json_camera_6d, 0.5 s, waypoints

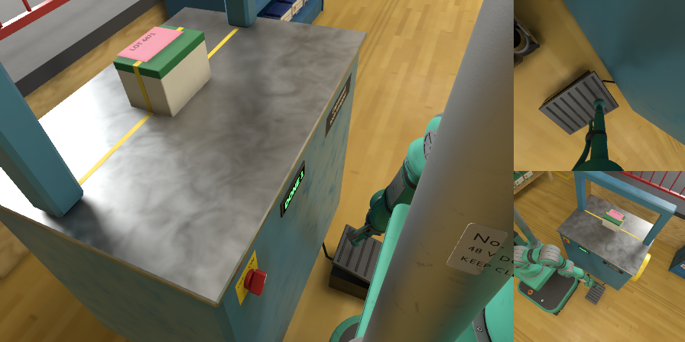R 309 223 1173, -4 42 91, -62 -72 31, 40. Camera 1247, -8 -68 -73
{"arm": {"position": [0.309, 0.223, 1.173], "rotation": [-0.786, 0.547, -0.287, -0.617, -0.722, 0.313], "gripper": 0.040}}

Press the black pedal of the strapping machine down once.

{"arm": {"position": [0.308, 0.206, 1.147], "rotation": [-0.786, 0.546, -0.291, -0.617, -0.720, 0.317], "gripper": 0.040}}
